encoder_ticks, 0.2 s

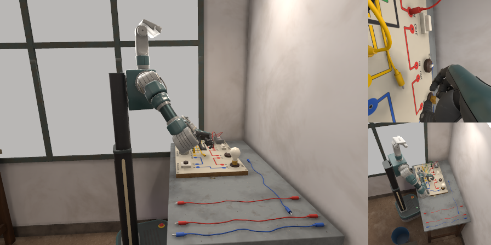R joints 25 36 -74 124 -20 -106 42, 394 -133 884, 14 -64 -75, 98 20 1, 10, tips 18 29 106, 17 65 108, 7 44 74, -10 40 66, -21 39 59. Torso joints 788. Base. Camera -75 -1246 1323, 27 94 -22, 96 -28 -2
2335,2457,1201,3458,1825,836,2523,10,18,29,106,17,65,108,7,44,74,-10,40,66,-21,39,59,788,0,0,2048

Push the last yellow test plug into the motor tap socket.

2321,2387,1198,3409,1812,823,2544,10,18,29,106,17,65,108,6,44,74,-10,40,66,-21,39,59,788,0,0,2048
